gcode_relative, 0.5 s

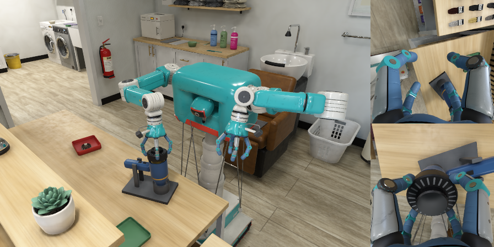R 477 56 203, 11 14 -98, -64 -75 -18, 76, tips 0 -45 123, 45 0 123, 0 44 123, -45 0 123. L 369 340 266, 34 6 -94, 74 59 31, 69, tips 0 41 123, 41 0 123, 0 -41 123, -41 0 123. Base. Camera 1053 734 819, -65 -59 -48, -67 75 -1

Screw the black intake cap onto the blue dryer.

T1 G91 G1 X5.7 Y4.4 Z-6.1 A-2.9 B4.0 C-0.1 S61.5
T2 G91 G1 X0.0 Y0.0 Z0.0 A0.0 B0.0 C0.0 S69.7
